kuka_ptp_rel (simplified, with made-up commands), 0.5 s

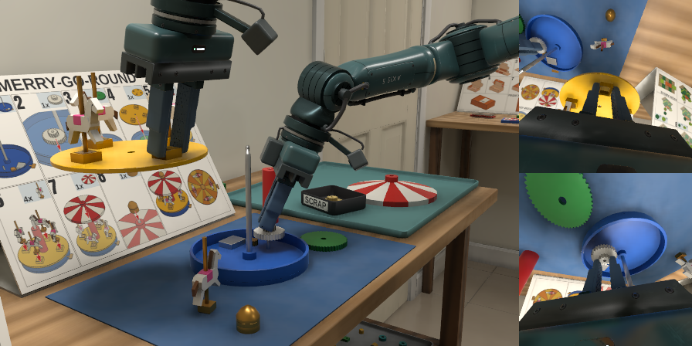R joints 72 25 -90 95 -121 64 -145, 502 -13 52, 31 26 -92, -64 77 0, 15. L joints 110 48 -110 111 88 -74 61, 479 201 198, 25 -1 -97, 2 100 0, 22. Torso joints 399. Base. Camera 56 610 293, 58 -79 -22, -81 -59 -1

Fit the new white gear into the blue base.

R: PTP_REL {A1 -1.64, A2 -0.59, A3 -0.98, A4 -1.76, A5 -1.52, A6 -1.92, A7 -0.20}
R: GRIP(0.0)
L: GRIP(0.2)
